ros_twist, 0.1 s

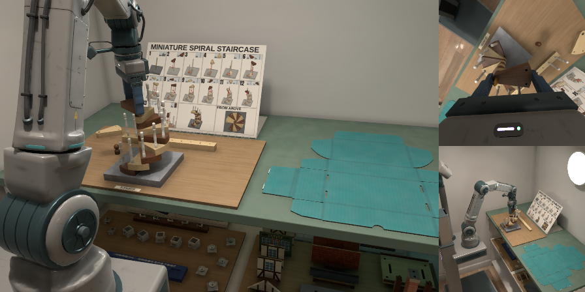R 525 78 186, -1 0 -100, 75 66 0, 81. Camera -319 -363 511, 87 22 -44, 23 -97 -3

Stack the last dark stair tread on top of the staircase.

twist: {linear: {x: -0.001, y: 0.001, z: -0.018}, angular: {x: 0.00, y: 0.00, z: 0.00}}
gripper: {position: 0.071}
